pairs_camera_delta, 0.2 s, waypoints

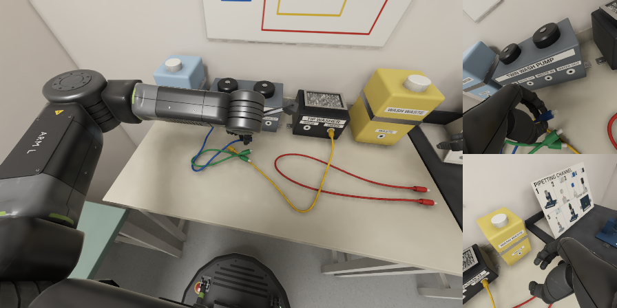R 445 -22 342, -29 1 96, 93 -21 29, 29, tips 15 25 124, 24 69 125, 6 69 125, -10 41 66, -22 39 60. L 43 -46 543, 12 59 80, 20 78 -60, 9, tips 15 -37 123, 24 -62 126, 7 -60 124, -10 -43 56, -22 -42 50. Base. Head 12 46. Camera 484, -3 -60 -80

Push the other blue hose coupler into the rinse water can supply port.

R: position x=+0 y=+0 z=+0 rotation rx=+0.0 ry=+0.0 rz=+0.0 grip=+1 thumb thumb_x=+0 thumb_y=+0 thumb_z=+0 index index_x=+0 index_y=+1 index_z=+0 middle middle_x=+0 middle_y=+0 middle_z=+0 ring ring_x=+0 ring_y=+0 ring_z=-1 little little_x=+0 little_y=+0 little_z=-1 | L: position x=-24 y=-7 z=-50 rotation rx=-0.2 ry=+8.7 rz=+10.0 grip=-9 thumb thumb_x=+3 thumb_y=-22 thumb_z=-9 index index_x=-3 index_y=+14 index_z=-5 middle middle_x=-1 middle_y=+10 middle_z=-4 ring ring_x=+0 ring_y=-1 ring_z=+0 little little_x=+1 little_y=+1 little_z=+1 | base forward=+0 left=-1 turn_left=+0.0 | head pan=-0.1 tilt=-0.6
